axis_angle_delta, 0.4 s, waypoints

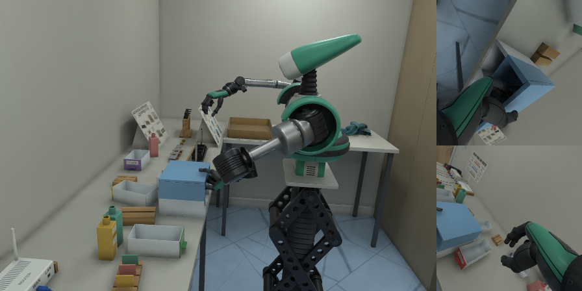R 433 -340 367, 29 18 -94, 78 52 35, 25, tips 14 27 124, 23 67 125, 6 67 125, -10 40 66, -21 39 60. L 416 -12 160, 94 -24 22, -22 3 97, 28, tips 15 -25 125, 24 -68 125, 6 -68 126, -10 -40 66, -21 -39 59. Base. Camera 181 1370 719, 11 -95 -29, -99 -13 4

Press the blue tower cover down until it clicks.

right position: 0.0 0.0 0.0; thumb: 0.0 0.0 0.0; index: 0.0 0.0 0.0; middle: 0.0 0.0 0.0; ring: 0.0 0.0 -0.1; little: 0.0 0.0 0.0
left position: -4.2 -0.2 0.3; rotation: 0.28 0.95 0.12 1.3; gripper: 1.8; thumb: 0.0 -0.6 0.0; index: 0.0 0.4 0.1; middle: 0.0 0.5 0.0; ring: 0.0 0.1 -0.1; little: 0.0 0.0 0.0
base: 0.0 0.0 0.0
